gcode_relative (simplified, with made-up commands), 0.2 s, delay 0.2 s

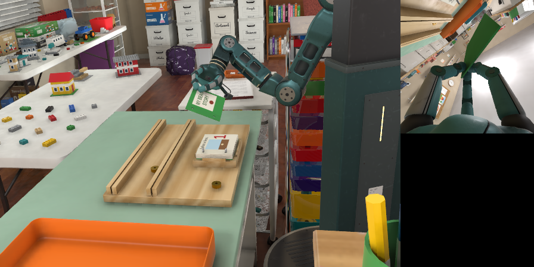R 131 431 960, -83 55 -7, -27 -28 92, 0, tips 0 -11 152, 5 3 151, -6 4 152. Base. Camera -1093 686 1340, 90 -18 -39, -23 -97 -8

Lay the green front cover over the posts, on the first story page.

G91 G1 X-17.6 Y-4.0 Z-25.0 A-6.0 B4.2 C-1.8 S0.0
